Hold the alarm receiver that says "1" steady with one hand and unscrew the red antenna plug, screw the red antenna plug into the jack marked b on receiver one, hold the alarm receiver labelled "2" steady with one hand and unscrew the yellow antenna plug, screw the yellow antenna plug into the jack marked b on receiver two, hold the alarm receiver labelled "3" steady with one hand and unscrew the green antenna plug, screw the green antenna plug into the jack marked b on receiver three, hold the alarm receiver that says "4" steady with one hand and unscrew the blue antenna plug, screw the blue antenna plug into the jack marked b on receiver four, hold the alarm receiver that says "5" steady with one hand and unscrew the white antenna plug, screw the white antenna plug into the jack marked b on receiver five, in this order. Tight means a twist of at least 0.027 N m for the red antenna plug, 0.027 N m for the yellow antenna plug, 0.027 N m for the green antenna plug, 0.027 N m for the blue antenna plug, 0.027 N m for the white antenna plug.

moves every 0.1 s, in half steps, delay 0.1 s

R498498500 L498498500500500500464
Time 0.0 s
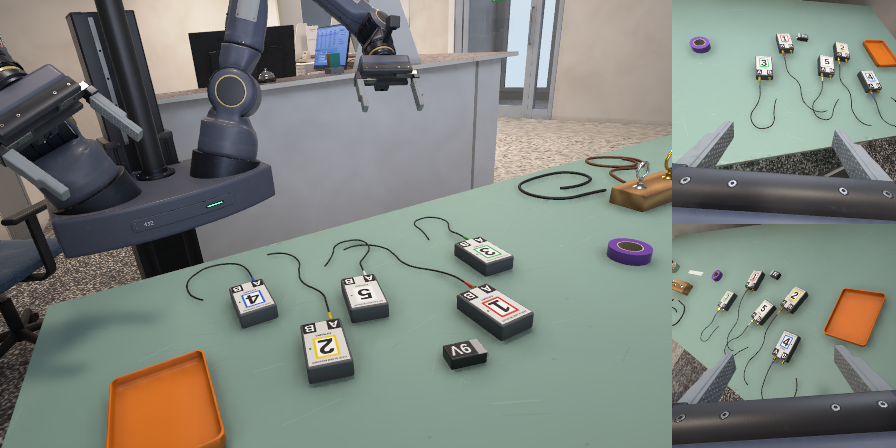C523 R426528376573567486452536420110e335442426 L528534474508567426402491482110e465443521

L500506484504500500500
L504516458508498500500
L508528428512496500500
L512534408514494500500
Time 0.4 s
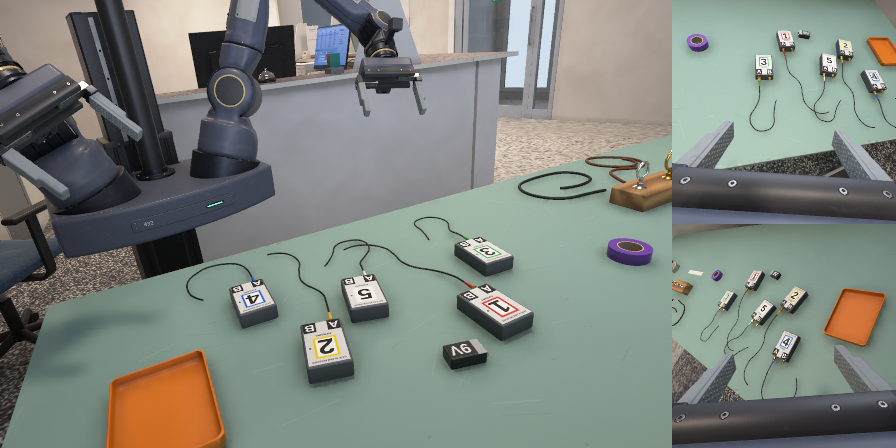C523 R425527376573567486452536420110e335442426 L529538466508570430402492480100e468444520

L514540396512492500500
R498500502 L514542388510490498500
L513542384508492498500
L513542382506492498500
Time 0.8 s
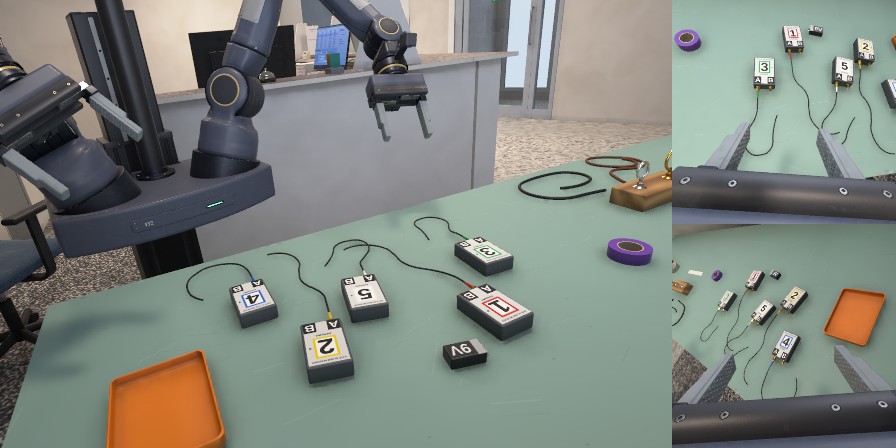C523 R425528376573567486452536420110e335442426 L532547442512576436404494474074e480448514

L516544386504490498500
L514544386502490496500
L514542386500490496500
L515542384498490494500
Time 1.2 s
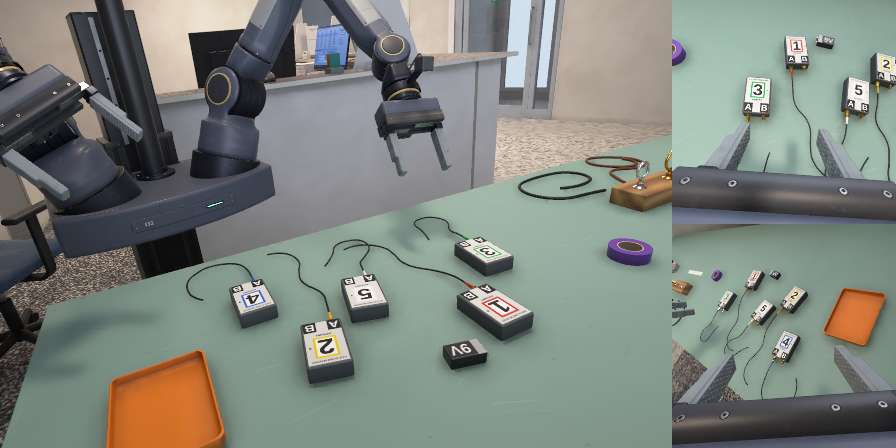C523 R425528376573567486452536420110e335442426 L535556417517577438405496468074e492456498

L516542388496492494500
L514542388494492494500
L514540392492490494500
L514538400490492492500
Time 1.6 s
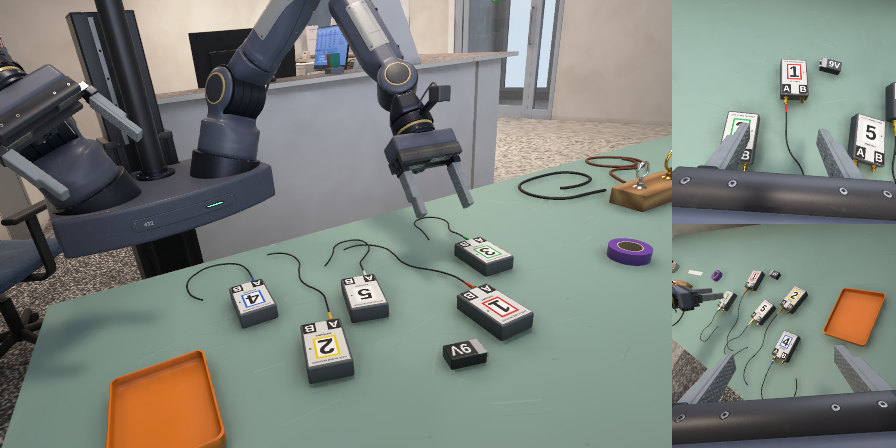C523 R425528376573567486452536420110e335442426 L538566394524574437407498462074e498466479

L512534412488492492500
L512528424486492492500
L510522440486494492500
L508520450486496492500
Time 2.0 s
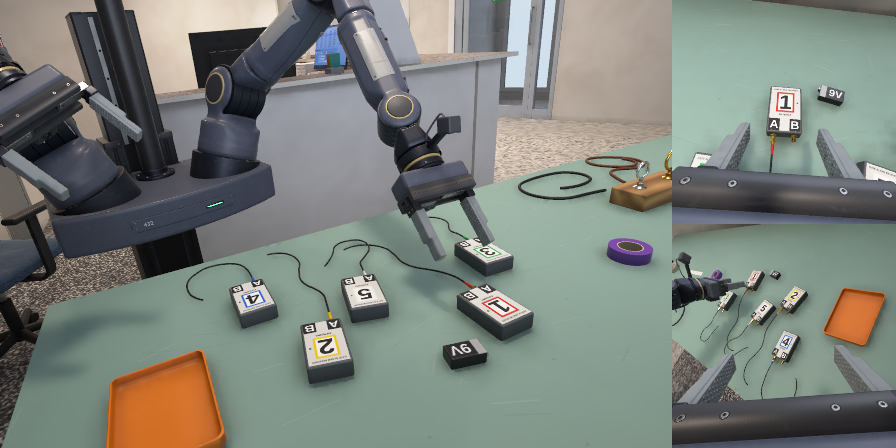C523 R425528376573567486452536420110e335442426 L540572377531567432409499458074e505479471

L506514466490498494500
L504504486494498496500
hold
hold
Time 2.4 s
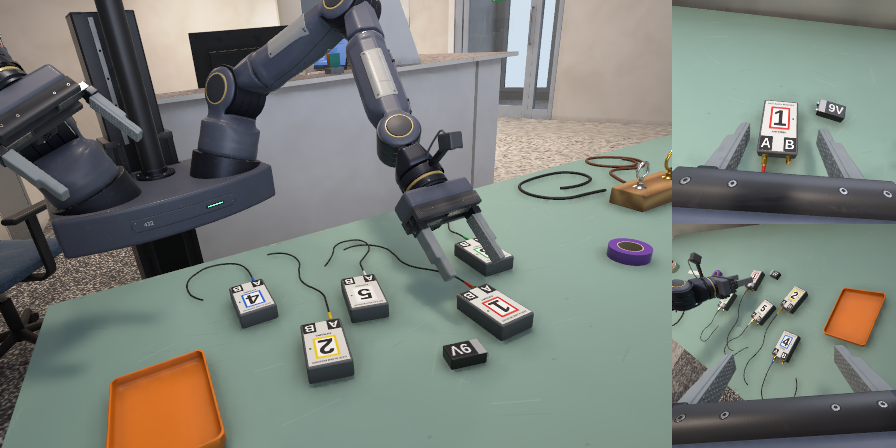C523 R425528376573567486452536420110e335442426 L541574372534562430410500457074e509486471

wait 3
L498498502
hold
hold
L500500502
L506510498
L512524492
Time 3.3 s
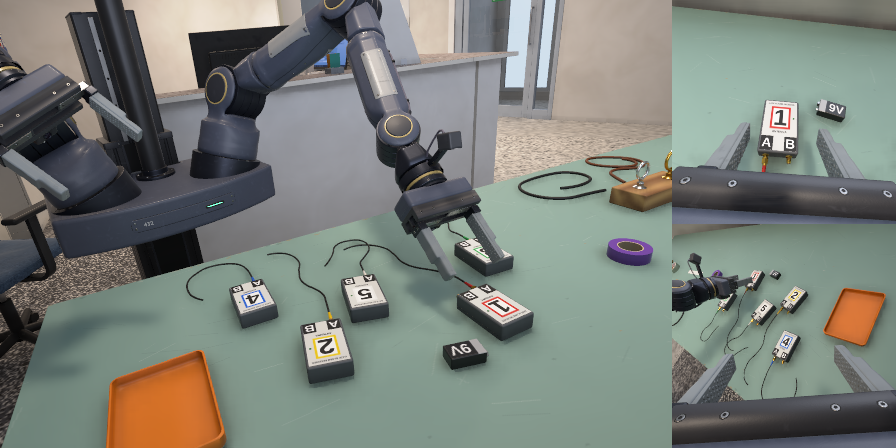C523 R425528376573567486452536420110e335442426 L542574372534562429410500457074e509487471

L514536486
L512538482
L508534482
L506528486
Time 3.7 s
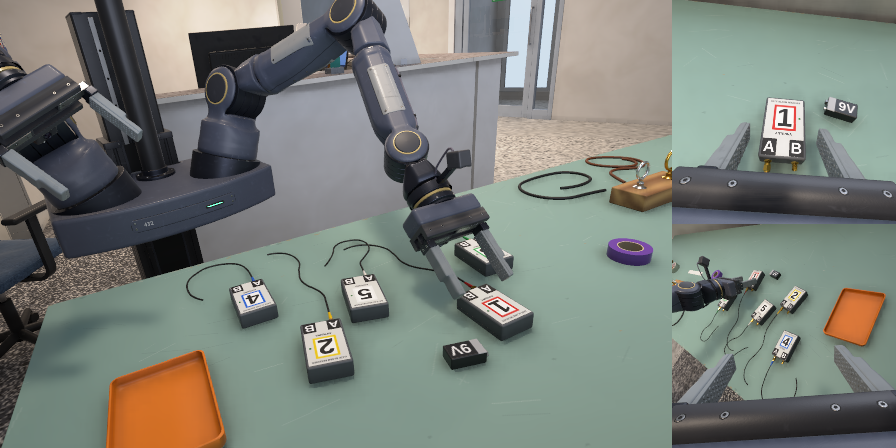C523 R425528376573567486452536420110e335442426 L544582369534563430410500457074e511495467

L504522490
L502516494
hold
L500500500
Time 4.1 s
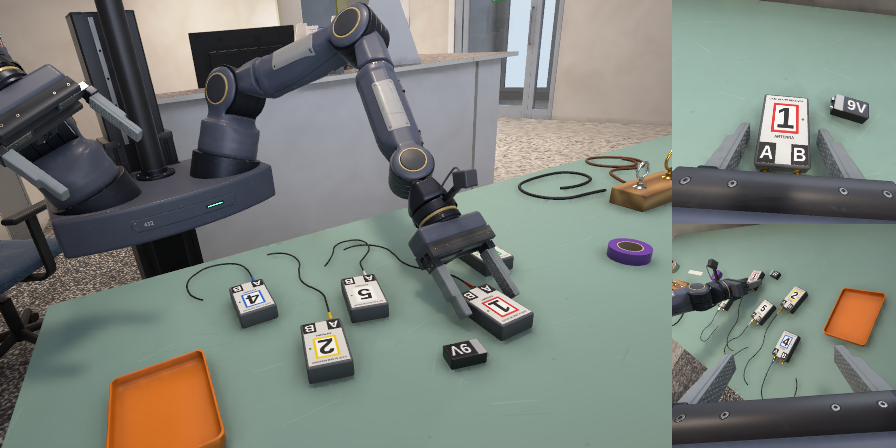C523 R425528376573567486452536420110e335442426 L545586367534562430410500457074e511499466

hold
L498498502500500500460
L498498502500500500460
L500498502500500500460
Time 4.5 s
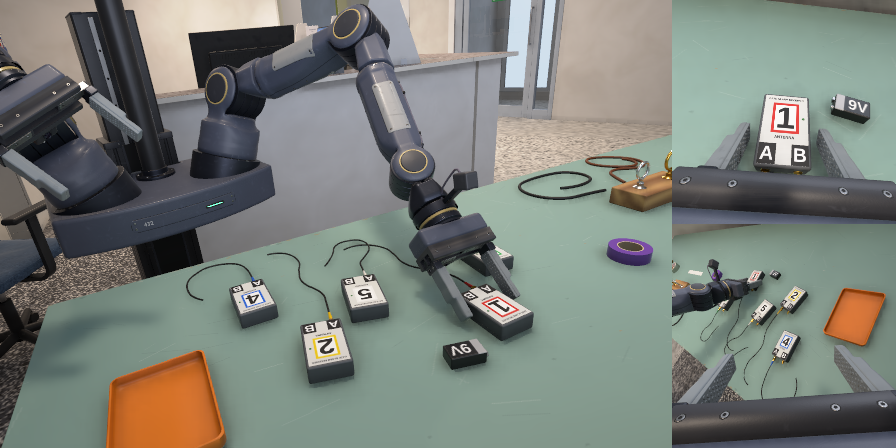C523 R425528376573567486452536420110e335442426 L545586367534562430410500457067e511499466

L500498502500500500460
L498498500500500500460
L498498500500500500490
L498498502500502500490
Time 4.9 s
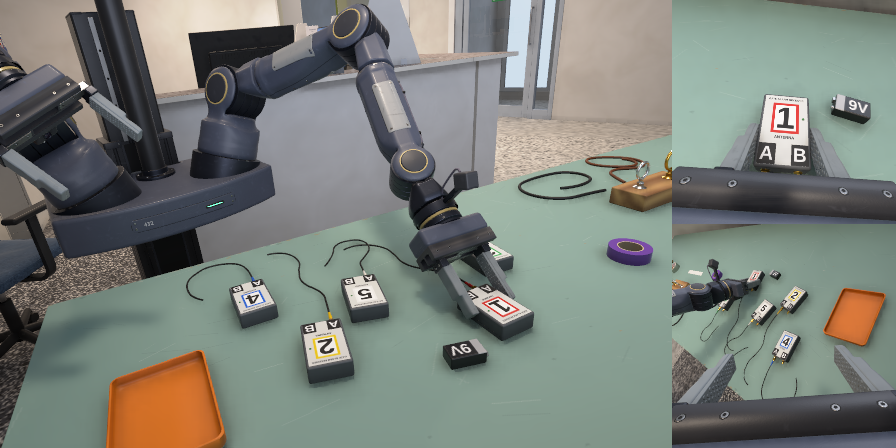C523 R425528376573567486452536420110e335442426 L546586366534563430410500457054e511498465

L498498502500502500490
L500498502500500500500
hold
hold
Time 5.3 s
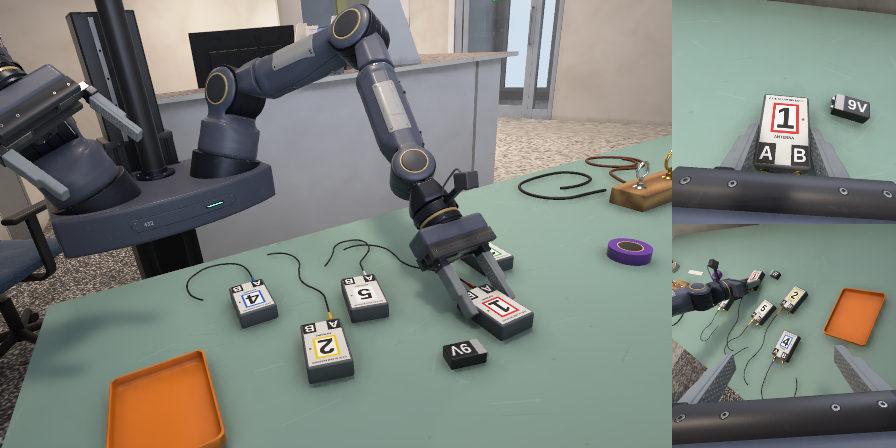C523 R425528376573567486452536420110e335442426 L546586367533563429410500457054e511499466

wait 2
R500498502500500500464 L492476504500502500500
L484448506502506500500
R498498502 L474416506508512502500
R500498502498498500500 L464398508512516504500
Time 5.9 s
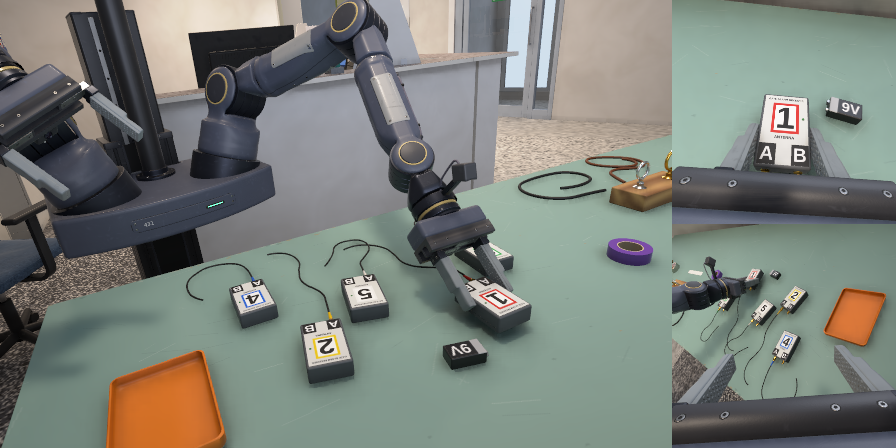C523 R426528376573567486452536420110e335442426 L544580367531564429408500460054e507488465

R514494502494484498500 L448384514514522506500e406380480
R532488504490466496500 L428386522516530506500e414394502
R548482508488450494500 L410398528516540504500e432412524
R558478510484440494500 L398410530512546502500
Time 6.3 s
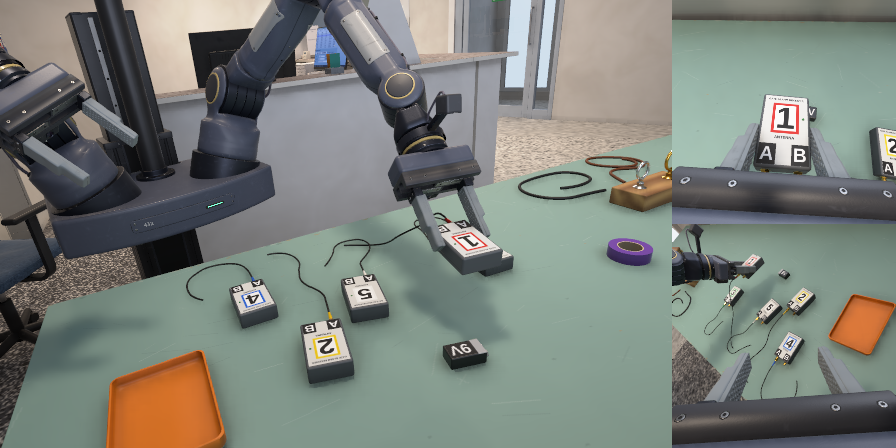C523 R430526376575565496466533412074e339443421 L531557370515571432402500478054e489465466

R562478510482436494500 L388420534508550502500
R564478510480432492500 L380426539506554500500
R562478510480432492500 L376432539502554500500
R560478510482434492500 L376434539498554502500
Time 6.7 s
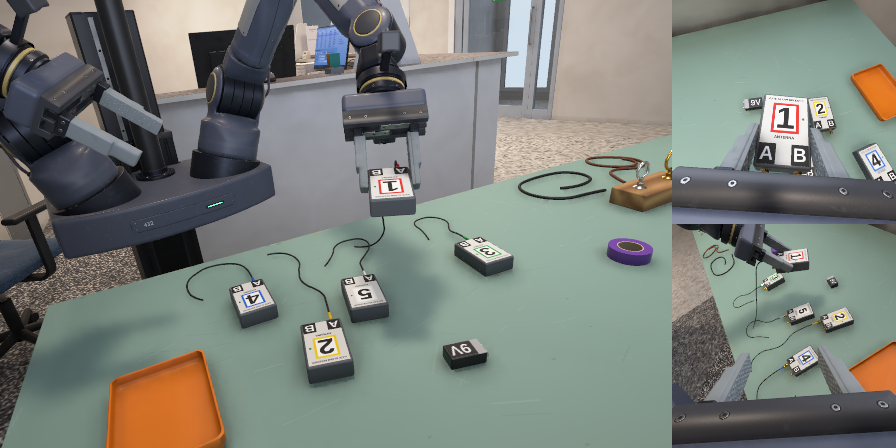C523 R444522378574563524514520403074e351446407 L507540378491575435401500515054e482454478

R554480510482438494500 L384440541494552504500
R550482508484442494500 L392444538492550504500
R544484506486448494500 L402450534490544506500
R536486506488458494500 L418458528488538508500
